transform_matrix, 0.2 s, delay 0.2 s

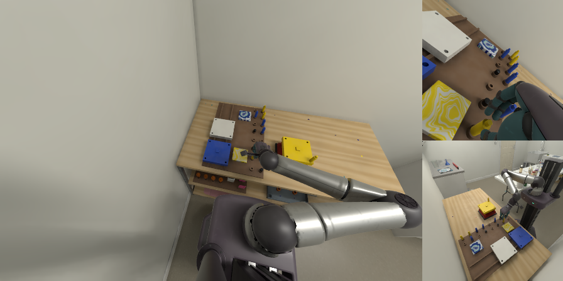R 438 0 80, 11 0 -99, 99 -1 11, 21, tips 15 29 125, 23 64 126, 6 65 126, -10 40 66, -21 39 59. Base. Camera 10 167 798, 54 12 -83, 21 -98 0
matrix: 0.011 0.994 0.107 0.438 1.000 -0.011 -0.001 0.000 0.000 0.107 -0.994 0.080; gripper: 0.021; thumb: 0.015 0.029 0.125; index: 0.023 0.064 0.126; middle: 0.006 0.065 0.126; ring: -0.010 0.040 0.066; little: -0.021 0.039 0.059
base: 0.000 0.000 0.000

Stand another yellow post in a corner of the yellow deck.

matrix: 0.012 0.994 0.107 0.438 1.000 -0.011 -0.001 0.000 0.000 0.107 -0.994 0.058; gripper: 0.000; thumb: 0.015 0.036 0.124; index: 0.024 0.055 0.125; middle: 0.006 0.056 0.125
